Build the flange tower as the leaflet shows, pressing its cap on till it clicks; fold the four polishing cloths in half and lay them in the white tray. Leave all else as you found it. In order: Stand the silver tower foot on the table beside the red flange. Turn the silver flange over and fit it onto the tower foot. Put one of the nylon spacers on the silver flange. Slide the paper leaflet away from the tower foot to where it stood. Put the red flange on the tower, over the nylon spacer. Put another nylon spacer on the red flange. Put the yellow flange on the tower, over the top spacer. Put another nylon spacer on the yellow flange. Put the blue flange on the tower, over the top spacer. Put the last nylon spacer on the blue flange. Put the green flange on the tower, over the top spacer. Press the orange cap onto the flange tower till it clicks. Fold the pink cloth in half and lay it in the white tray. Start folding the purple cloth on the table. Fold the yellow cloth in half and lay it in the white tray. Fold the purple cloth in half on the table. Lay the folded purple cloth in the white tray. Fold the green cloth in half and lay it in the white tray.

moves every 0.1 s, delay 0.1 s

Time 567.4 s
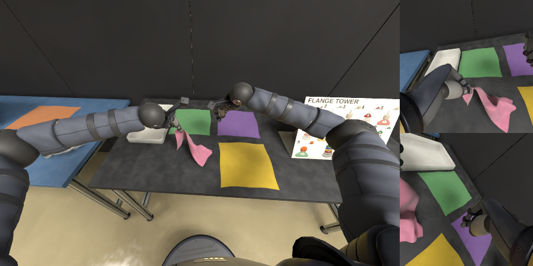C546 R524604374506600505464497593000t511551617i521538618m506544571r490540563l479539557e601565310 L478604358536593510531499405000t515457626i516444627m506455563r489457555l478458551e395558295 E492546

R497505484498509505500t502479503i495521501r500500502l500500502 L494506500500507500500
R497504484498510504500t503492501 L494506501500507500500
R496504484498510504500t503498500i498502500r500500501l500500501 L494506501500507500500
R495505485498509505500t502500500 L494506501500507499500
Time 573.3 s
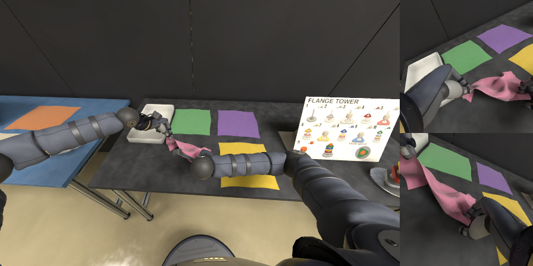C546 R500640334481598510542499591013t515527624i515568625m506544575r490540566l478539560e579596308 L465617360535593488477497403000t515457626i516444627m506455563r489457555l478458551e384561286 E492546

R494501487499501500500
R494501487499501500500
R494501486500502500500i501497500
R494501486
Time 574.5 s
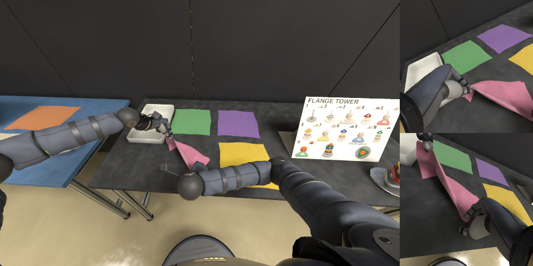C546 R493640319481598510546500589012t515527624i515565625m506544575r490540566l478539560e568604306 L465617360535593488477497403000t515457626i516444627m506455563r489457555l478458551e384561286 E492546

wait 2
R500498500i499498500e499495504
R500496500i499499500e498490508
R501492501e498485511
R502490501501501500500t500497500i500505500e499482513
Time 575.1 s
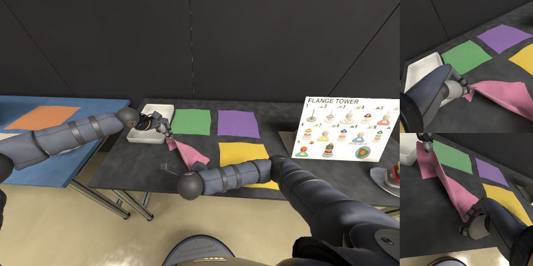C546 R493639319482598510546500589011t515527624i515564625m506544575r490540566l478539560e568602308 L465617360535593489477497403000t515457626i516444627m506455563r489457555l478458551e384561286 E492546

R504489501502504502500t500494500i500508500e499477515
R504488502502508505500e498473517
R506487503503510506500e498471516
R507488503503511506500e498472514
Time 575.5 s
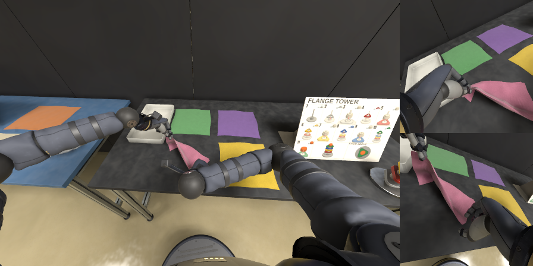C546 R494634320479597514552499586019t515523624i515571625m506544575r490540566l478539560e568592314 L465617360535593489477497403000t515457626i516444627m506455563r489457555l478458551e384561286 E492546

R506491502503509505500e499479510
R503494501502505503500e499487506
R501496501501502501500e499494503
R500498500500501500500e500499501
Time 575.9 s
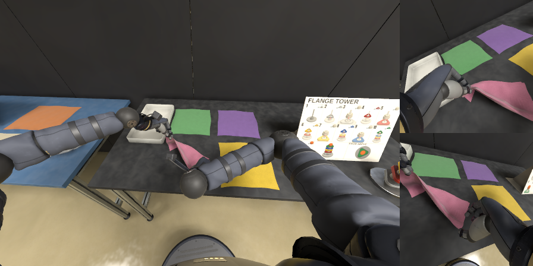C546 R496630321474594521562500578021t515522624i515572625m506544575r490540566l478539560e567583318 L465617360535593489477497403000t515457626i516444627m506455563r489457555l478458551e384561286 E492546

R500500500
hold
hold
R498500502498501499500
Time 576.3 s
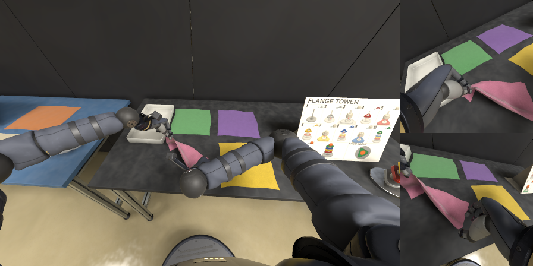C546 R496630321474594521563500578021t515522624i515572625m506544575r490540566l478539560e567583319 L465617360535593489477497403000t515457626i516444627m506455563r489457555l478458551e384561286 E492546

R496501504497502498500e493495503
R494501506495504497500e489491505
R493501507494505495500e486492505
R492503507493505495500e485495503
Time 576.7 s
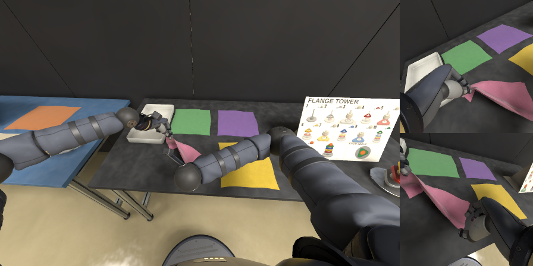C546 R495631323478596517566502575021t515522624i515572625m506544575r490540566l478539560e564581320 L465617360535593488477497403000t515457626i516444627m506455563r489457555l478458551e384561286 E492546

R493505507493505495500e486496502
R495506506494505496500e488498501
R496506505495504496500
R496507504
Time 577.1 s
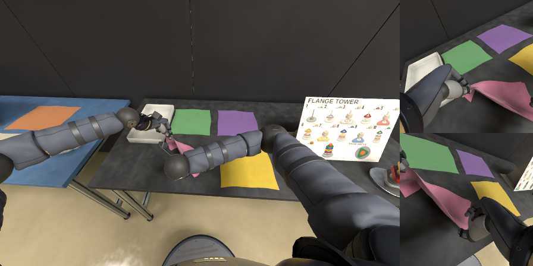C546 R492633326486599509572504570021t515522624i515572625m506544575r490540566l478539560e558579321 L465617360535593489477497403000t515457626i516444627m506455563r489457555l478458551e384561286 E492546

R496508504
R498511503
R499512501
R499510500
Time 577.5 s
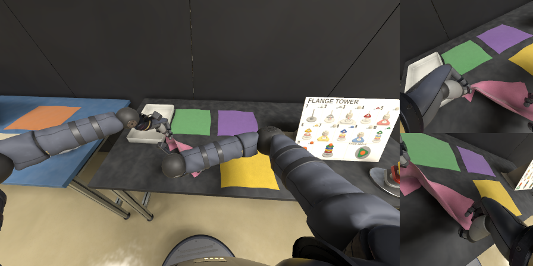C546 R491637327488599507572504569021t515522624i515572625m506544575r490540566l478539560e556581320 L465617360535593489477497403000t515457626i516444627m506455563r489457555l478458551e384561286 E492546

R500506500
R500503500
hold
hold
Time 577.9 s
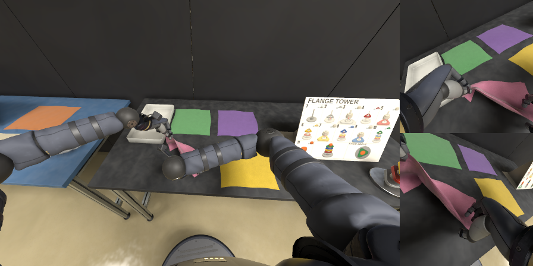C546 R491640327487599508572504569021t515522624i515572625m506544575r490540566l478539560e556582320 L465617360536593489477497403000t515457626i516444627m506455563r489457555l478458551e384561286 E492546

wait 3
R500501500
hold
hold
Ri500501500
Rt500505500i500497500
Rt500506500i500496500
hold
Rt500505500i500495500
Rt500504500i500495500
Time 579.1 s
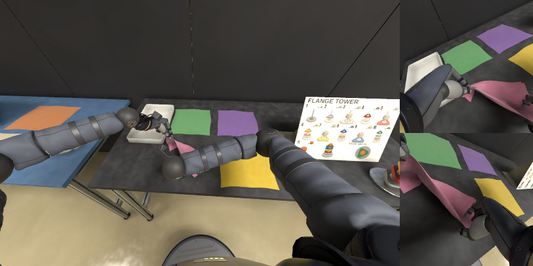C546 R491640327488599508572504569014t515527624i515569625m506544575r490540566l478539560e556582320 L465617360535593489477497403000t515457626i516444627m506455563r489457555l478458551e384561286 E492546

Rt500504500i500495500
Rt500504500i500494500
Rt500504500i500494500
Rt500504500i501494500
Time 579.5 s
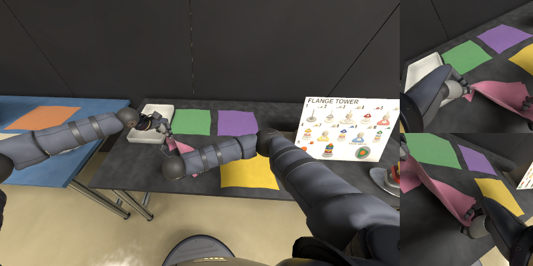C546 R491640327488599508572504569007t515532624i515565626m506544575r490540566l478539560e556582320 L465617360535593489477497403000t515457626i516444627m506455563r489457555l478458551e384561286 E492546

Rt500504500i501493500
Rt500504500i501493500
Rt500504500i501493500
Rt500505500i501491499
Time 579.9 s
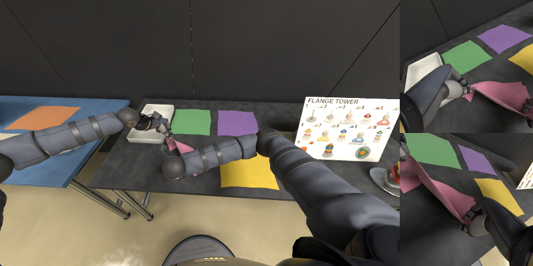C546 R491640327488599508572504569001t515536625i516559627m506544575r490540566l478539560e556582320 L465617360535593489477497403000t515457626i516444627m506455563r489457555l478458551e384561286 E492546

Rt500506500i501493499
R500500500t500507499i500495498
R500500500i501493498
Rt501513496i502485496m500500498r500500499l501500499
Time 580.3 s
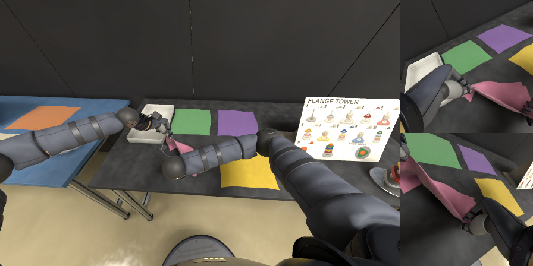C546 R491640327488599507572504569000t514537626i516556627m506544575r490540566l478539560e556582320 L465617360535593488477497403000t515457626i516444627m506455563r489457555l478458551e384561286 E492546

Rt502519493i504478493m500500497r500500497l501500497
Rt503522491i504476490m500500497
R500501500m500500497r500500497l501500497
Rm500500497r500500497l501500497
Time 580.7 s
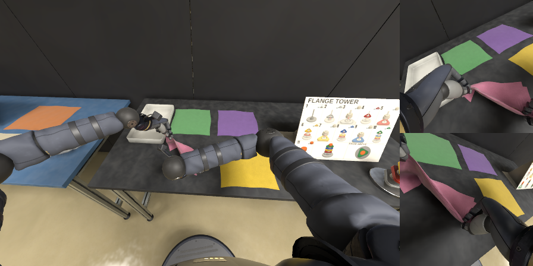C546 R491640327487599507572504569000t514539625i517552626m506544572r490540564l479539557e556582320 L465617360535593488477497403000t515457626i516444627m506455563r489457555l478458551e384561286 E492546

Rm500500497
Rm500500497r500500497l500500498
Rm500500497r500500497l500500498
Rm500500497l500500498
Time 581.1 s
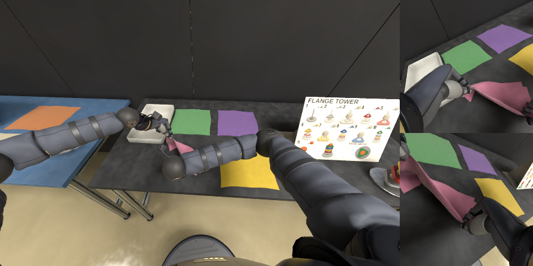C546 R491640327488599507572504569000t515539625i517552626m506544568r490540560l479539554e556583320 L465617360535593488477497403000t515457626i516444627m506455563r489457555l478458551e384561286 E492546

Rm500500497r500501497l500501498
Rm500500497
Rm500501498l500501499
Rm500501498r499501499l500501499
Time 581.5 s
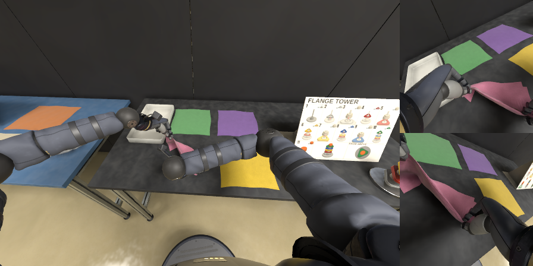C546 R491640327487599507572504569000t515539625i517552626m506544564r490541557l479540552e556583320 L465617360535593488477497403000t515457626i516444627m506455563r489457555l478458551e384561286 E492546

R501497500
R501494501500499500500r500501499l500501499
R502491502r500502499
R502490502500498500500
R503488503e503488504
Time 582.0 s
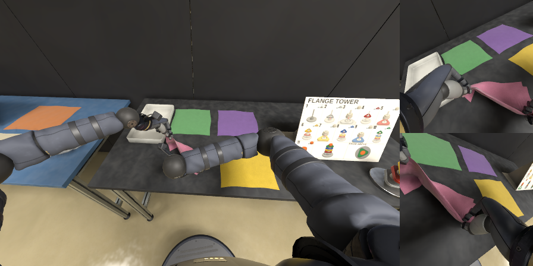C546 R491638328487599507572504570000t515539625i517552626m506545563r490542556l478541551e557581320 L465617360536593489477497403000t515457626i516444627m506455563r489457555l478458551e384561286 E492546

R504487505500497499500e504482506
R506486506499495498500e505476507
R508485507498492498500e510468508
R510484509498491497500e512467507
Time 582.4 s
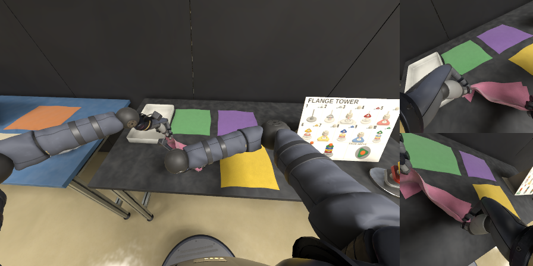C546 R493632330489599506568503573000t515539625i517552626m506545563r490543556l478541551e559574322 L465617360536593489477497403000t515457626i516444627m506455563r489457555l478458551e384561286 E492546

R511484511498491497500
R511485512498491497500
R510487512498491497500
R510490513498490496500
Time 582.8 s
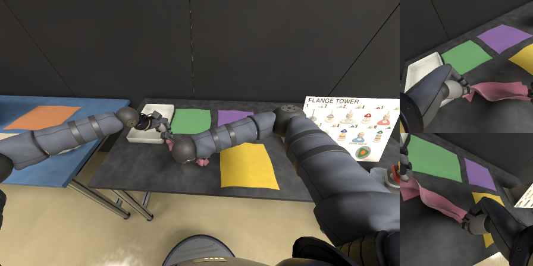C546 R498625334492600502558503582000t515539625i517552626m506545563r490543556l478541551e565563324 L465617360536593489477497403000t515457626i516444627m506455563r489457555l478458551e384561286 E492546

R510491514498490496500
R511492514498490496500
R511493514498490496500
R510494514498490496500
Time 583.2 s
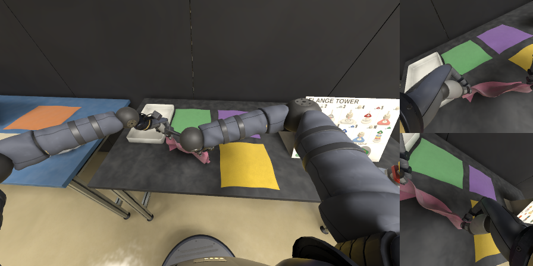C546 R503621340498600498545503589000t514539625i517552626m506545563r490543556l478541551e571557324 L465617360536593489477497403000t515457626i516444627m506455563r489457555l478458551e384561286 E492546

R510493514499490496500t503523491
R510493514499490496500e513486498
R509493513499490497500
R507495510499493498500
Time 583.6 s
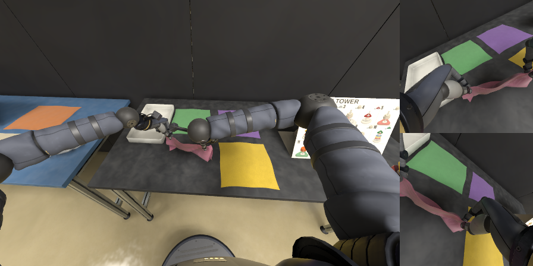C546 R507618346505600496531503595000t514539625i517552626m506545563r490543556l478541551e576553322 L465617360536593488477497403000t515457626i516444627m506455563r489457555l478458551e384561286 E492546

R505497506499496499500
hold
hold
hold
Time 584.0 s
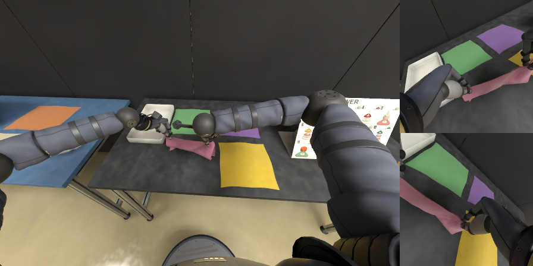C546 R510617349507600495524504597000t514539625i517552626m506545563r490543556l478541551e579551322 L465617360535593488477497403000t515457626i516444627m506455563r489457555l478458551e384561286 E492546

hold
hold
hold
hold
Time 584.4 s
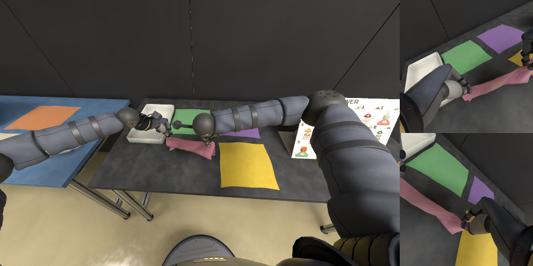C546 R510617349507600495524503597000t514539625i517552626m506545563r490543556l478541551e579551322 L465617360536593488477497403000t515457626i516444627m506455563r489457555l478458551e384561286 E492546

hold
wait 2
R500497500500499499500 L500497500
R500493501 L500493499
R501488501500499500500 L500488499500499500500
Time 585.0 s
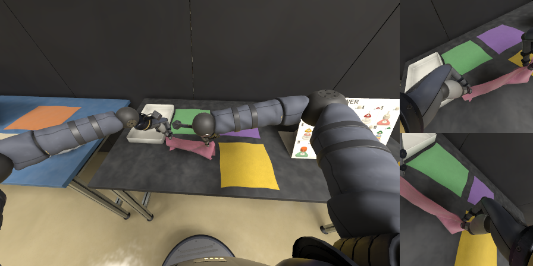C546 R510616349508600495523503597000t514539625i517552626m506545563r490543556l478541551e579551322 L465616360536593489477497403000t515457626i516444627m506455563r489457555l478458551e384561286 E492546

R502485502500499500500 L501485499
R502482503500498500500 L502482500500498500500
R503481504500497500500 L502481500500497500500
R505483507500496500500 L503483501500496500500
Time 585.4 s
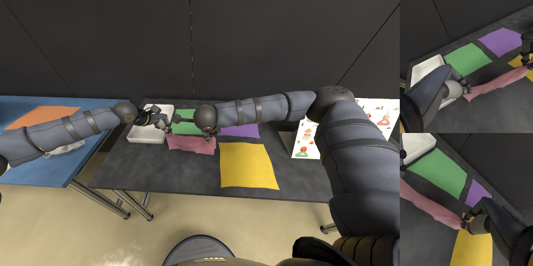C546 R510609350508600495520503598000t514539625i517552626m506545563r490543556l478541551e581548321 L465609360536593490480497402000t515457626i516444627m506455563r489457555l478458551e384559286 E492546

R507486510501495500500 L505486501500495500500
R508489513501494500500 L508488503500494500500
R510491515501493500500 L509491503501493500500
R509492514501493500500 L509493503501493500500
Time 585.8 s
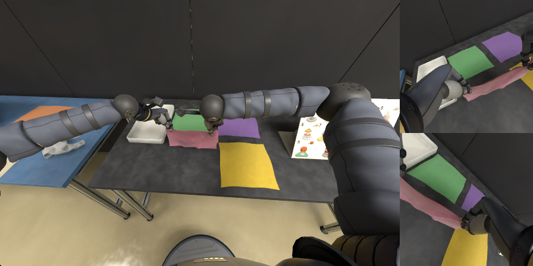C546 R513604355509600496512502599000t514539625i517552626m506545563r490543556l478541551e585545319 L468604361537593493488497401000t515457626i516444627m506455563r489457555l478458551e385556287 E492546

R508494512500494500500 L507493503501494500500
R506495509500495500500 L505494502501496500500e504495504
R504497506501497500500 L503497501500497500500e503495503
R502498503 L502499500
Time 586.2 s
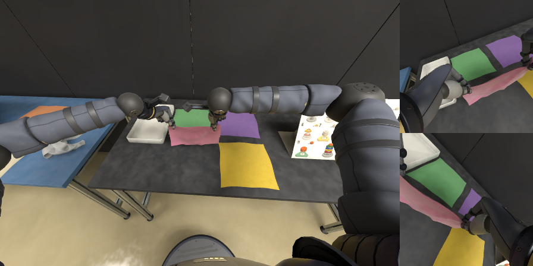C546 R517601360509600498504502600000t514539625i517552626m506545563r490543556l478541551e590544317 L471601362537593497496498400000t515457626i516444627m506455563r489457555l478458551e387554289 E492546

hold
hold
hold
hold
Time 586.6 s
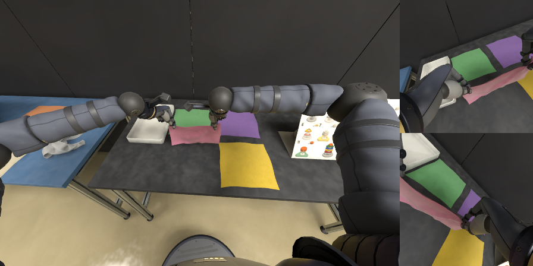C546 R517601360509600498504501600000t514539625i517552626m506545563r490543556l478541551e591544317 L471601362537593497496498400000t515457626i516444627m506455563r489457555l478458551e387554290 E492546

hold
hold
hold
R500500500
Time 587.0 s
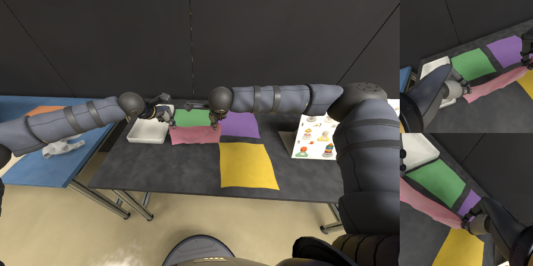C546 R517601360509600498504501600000t514539625i517552626m506545563r490543556l478541551e591544317 L471601362537593497496498400000t515457626i516444627m506455563r489457555l478458551e387554290 E492546

hold
hold
hold
hold
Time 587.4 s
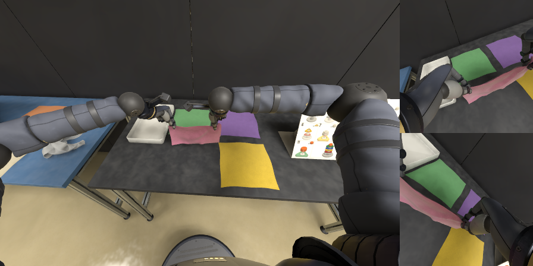C546 R517601360509600498504501600000t514539625i517552626m506545563r490543556l478541551e591544317 L471601362537593497496498400000t515457626i516444627m506455563r489457555l478458551e387554290 E492546

R502500503500498501500e503497498 L502500500501498500500
R504499507499496501500 L504500501501496500500
R507498512500494501500 L507500501501494500500
R509499515501492501500 L509499502501492500500
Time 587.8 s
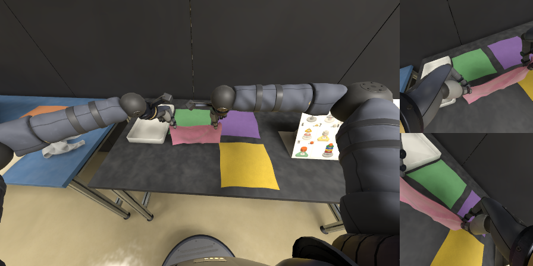C546 R518601362508600498500502600000t514539625i517552626m506545563r490543556l478541551e592543316 L472601362538593499500499400000t515457626i516444627m506455563r489457555l478458551e388554290 E492546

R511500519501491500500 L511499503500490500500
R511499521501489500500 L513499503500488500500
R511498522500488500500 L514499503501488500500
R511499521500489500500 L515499503501489501500
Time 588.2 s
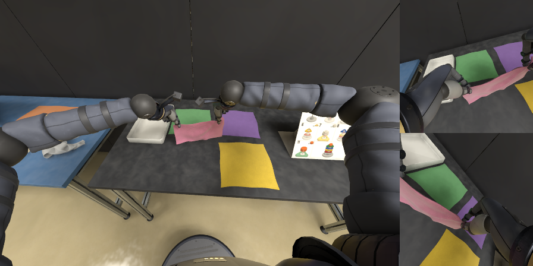C546 R523600371508600500484501599000t514539625i517552626m506545563r490543556l478541551e596544314 L477601364537593506516499401000t515457626i516444627m506455563r489457555l478458551e392554294 E492546

R511499521501489501500 L515499503501489501500
R511499522501488501500 L515499504501488500500e520497513
R510499522501488500500 L516499504500488500500e521495513
R509499521501489500500 L516499504500488501500
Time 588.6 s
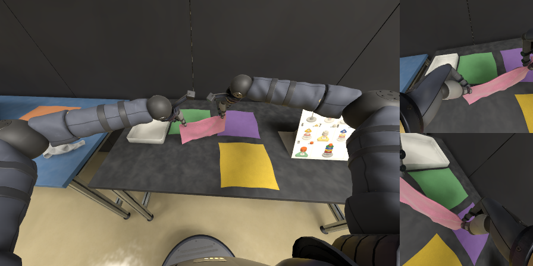C546 R527601380508600502467501594000t514539625i517552626m506545563r490543556l478541551e599546312 L484601366535593513533501406000t515457626i516444627m506455563r489457555l478458551e400555299 E492546

R509499521501489501500 L516499503501488501500
R509498521501489501500 L517498504501489500500
R508500520501488500500e498501501 L518499504501489500500
R507499520501488500500 L518499504501488501500
